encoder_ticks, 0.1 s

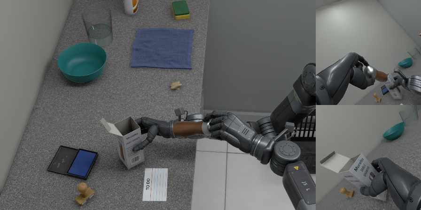R joints 16 14 8 105 -16 -48 105, 594 -390 101, 94 21 -26, 22 -98 1, 57, tips 16 8 124, 21 80 125, 4 80 125, -13 80 122, -28 78 109. L joints 102 21 -91 120 5 -43 95, 412 -169 319, 47 -67 -58, -33 47 -82, 22, tips 16 -22 124, 16 -74 125, 6 -45 63, -10 -43 55, -22 -42 50. Torso joints 327. Camera 839 663 1429, -21 -64 -74, -93 37 -5
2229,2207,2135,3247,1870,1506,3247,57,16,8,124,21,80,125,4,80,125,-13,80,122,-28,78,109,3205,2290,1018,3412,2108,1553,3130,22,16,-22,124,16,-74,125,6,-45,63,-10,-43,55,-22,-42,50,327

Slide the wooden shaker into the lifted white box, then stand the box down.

2215,2217,2130,3264,1864,1531,3237,43,15,20,124,21,71,125,4,76,124,-13,79,122,-28,77,109,3204,2290,1018,3413,2106,1553,3130,7,17,-43,119,17,-54,120,6,-45,63,-10,-44,55,-21,-41,51,327
